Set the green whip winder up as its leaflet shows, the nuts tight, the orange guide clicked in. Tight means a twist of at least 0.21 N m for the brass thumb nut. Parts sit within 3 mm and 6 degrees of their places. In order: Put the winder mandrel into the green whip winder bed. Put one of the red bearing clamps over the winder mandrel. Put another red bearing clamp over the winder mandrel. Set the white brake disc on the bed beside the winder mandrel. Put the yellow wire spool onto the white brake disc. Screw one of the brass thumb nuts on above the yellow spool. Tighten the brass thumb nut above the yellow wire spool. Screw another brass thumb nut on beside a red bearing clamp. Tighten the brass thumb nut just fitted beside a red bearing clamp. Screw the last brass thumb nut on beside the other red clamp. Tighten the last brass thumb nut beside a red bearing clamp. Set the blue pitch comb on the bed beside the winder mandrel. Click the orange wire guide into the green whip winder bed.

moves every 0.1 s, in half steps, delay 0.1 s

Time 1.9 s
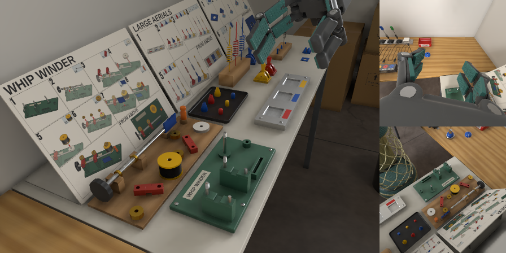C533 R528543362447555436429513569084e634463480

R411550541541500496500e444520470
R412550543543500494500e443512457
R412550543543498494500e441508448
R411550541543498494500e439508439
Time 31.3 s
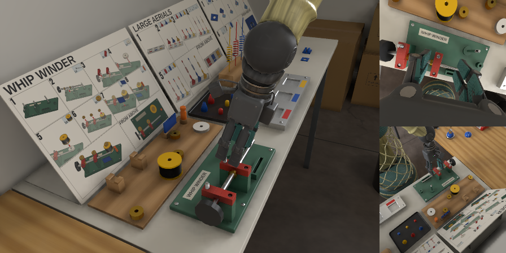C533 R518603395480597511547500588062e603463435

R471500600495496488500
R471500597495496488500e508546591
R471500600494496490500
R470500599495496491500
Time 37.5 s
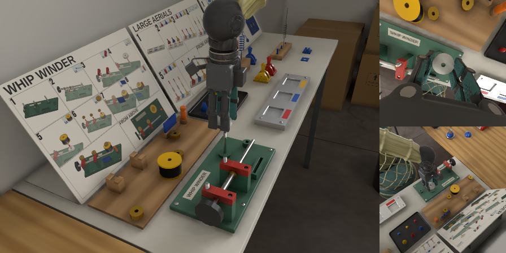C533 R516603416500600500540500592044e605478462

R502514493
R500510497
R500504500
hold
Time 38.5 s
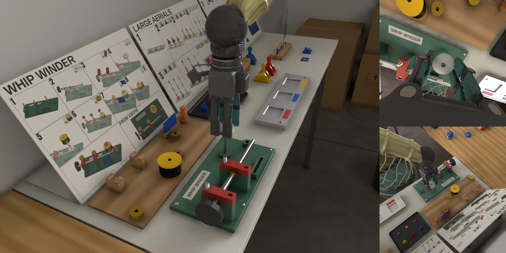C533 R517606415500600500540500591044e604479461

R502508499
R500508500
R500508500
R500506500
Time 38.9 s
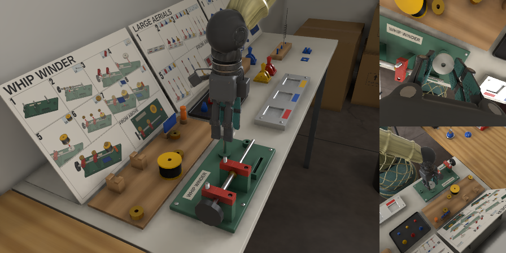C533 R517608414500600500540500591044e603480461

hold
hold
hold
R500518500
R500538500
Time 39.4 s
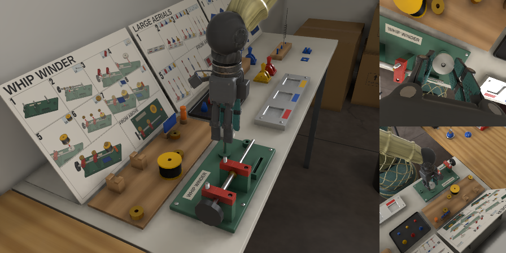C533 R517609414500600500540500591044e602481461

R500550500e479522489
R499550498
R500544497
R502538499
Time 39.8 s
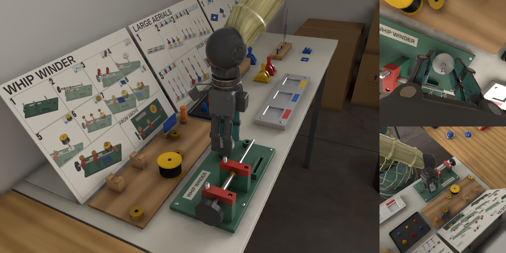C533 R517619414500600500540500592044e598486460

R500522500
hold
hold
R500504500500500500515
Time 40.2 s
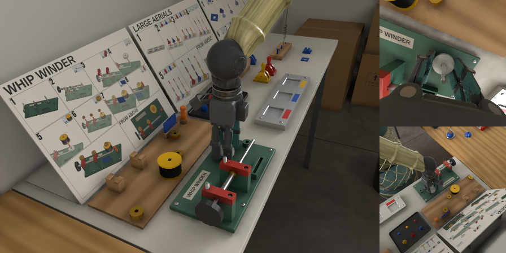C533 R517623414500600500540500591044e598488459

hold
hold
hold
hold
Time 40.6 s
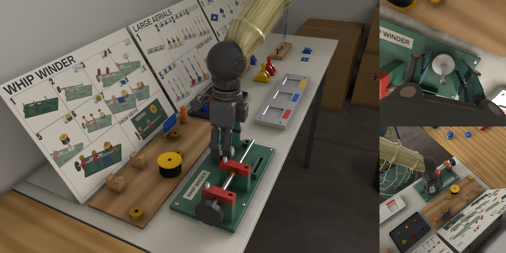C533 R517624414500600500540500592060e597488459

hold
hold
R500476500500500500514
R499450498
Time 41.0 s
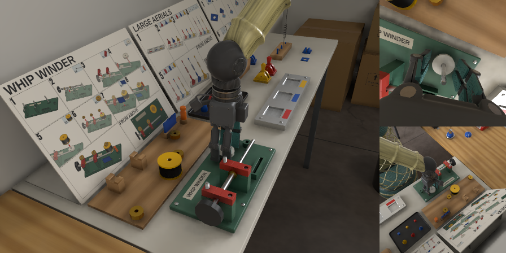C533 R517622414500600500540500592060e598487460

R488430495503500503500
R474426488504500507500
R448440477508500515500
R424462468510500520500
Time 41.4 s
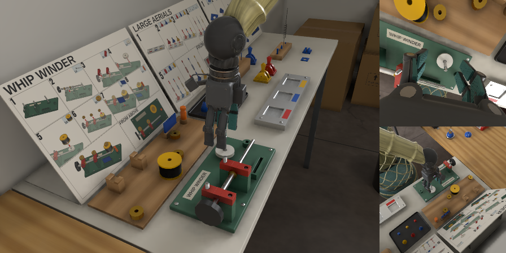C533 R511607412494600503540500591074e601479456

R409484463510500523500
R406494463511500525500e465500421
R411502466511500525500e464504417
R421506468510500523500e468506424
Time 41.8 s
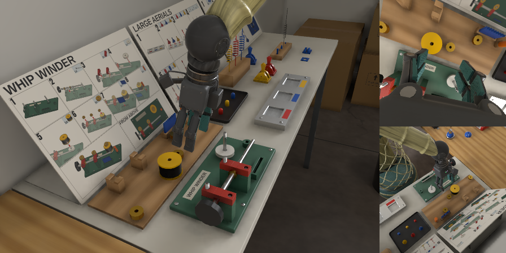C533 R492605405478597511540499591074e593479441

R445514477506500519500e475510445
R468520488504498510500e484510464
R489516496502498506500e491508484
Re498500494
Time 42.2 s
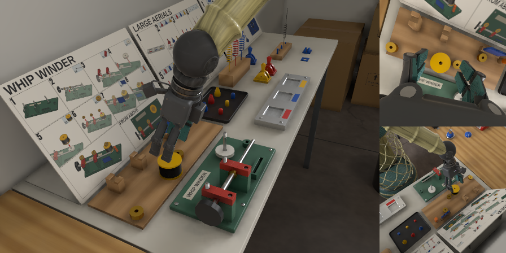C533 R483608401470594514540500592074e589482433

R500500500
hold
R500504500
R500518500
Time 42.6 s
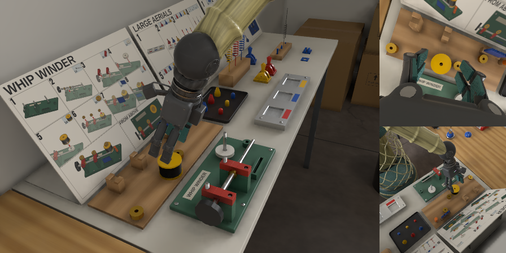C533 R483609401469594514540500592074e589482432

R500532500
R498542501
R497542500
R499534498
